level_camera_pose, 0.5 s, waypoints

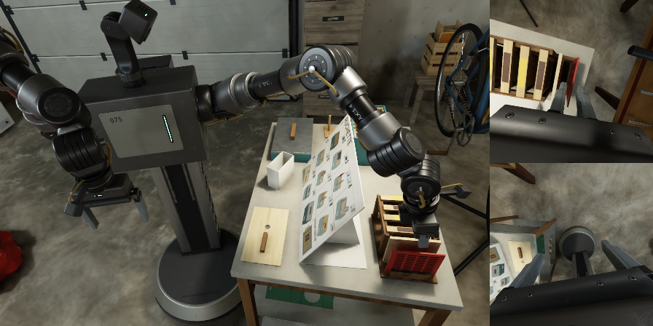R -349 536 471, 0 100 0, -100 0 -9, 110. L 362 672 465, 24 97 -4, -19 1 -98, 20. Base. Camera 846, -7 64 77, 99 10 0
R413634368500600500400500491110 L591668366524597496481501402020 B500500500

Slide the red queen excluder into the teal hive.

L590668364524597495481500402020
